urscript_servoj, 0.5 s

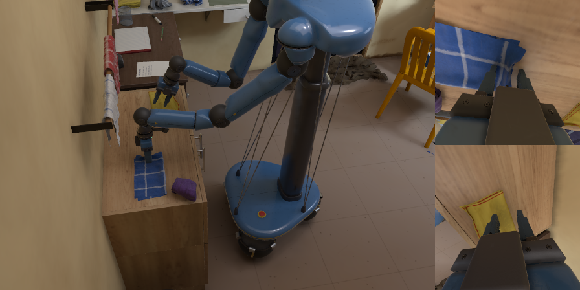R joints -12 13 112 -5 -101 -75, 564 -130 914, 42 0 -91, 90 -9 42, 40. L joints -11 39 56 -3 -95 10, 645 118 814, 1 5 -100, -1 -100 -5, 46. Torso joints 641. Base. Camera 578 1391 2124, -13 -70 -71, -98 18 1
servoj([-0.2181, 0.2344, 1.9601, -0.0943, -1.7686, -1.3012]) # right
rq_move(146) # right
servoj([-0.1916, 0.6750, 0.9849, -0.0530, -1.6648, 0.1798]) # left
rq_move(130) # left
set_torso([0.641])
set_base([0.000, 0.000, 0.0000])

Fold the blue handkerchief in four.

servoj([-0.2182, 0.2352, 1.9588, -0.0943, -1.7686, -1.3011]) # right
servoj([-0.1918, 0.6759, 0.9798, -0.0534, -1.6610, 0.1801]) # left
rq_move(147) # left
